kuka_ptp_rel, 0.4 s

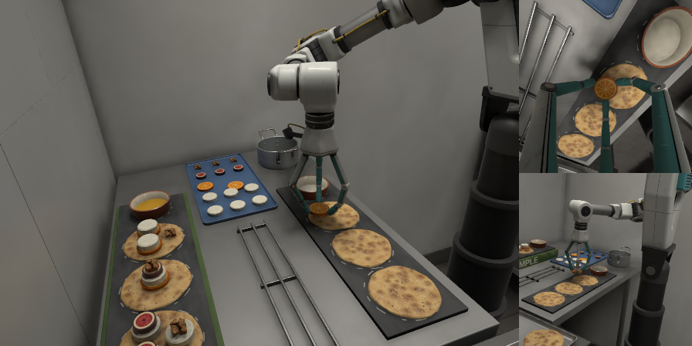R joints 49 46 -65 111 -118 94 58, 406 -146 55, 0 0 -100, -100 1 0, 45, tips 0 -29 199, 26 15 199, -25 15 199. Torso joints 531. Base. Camera 757 447 499, -30 -84 -45, -93 37 -7

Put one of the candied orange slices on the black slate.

PTP_REL {A1 0.06, A2 -11.11, A3 -2.91, A4 -0.80, A5 -3.96, A6 3.83, A7 8.36}
GRIP(30.8)
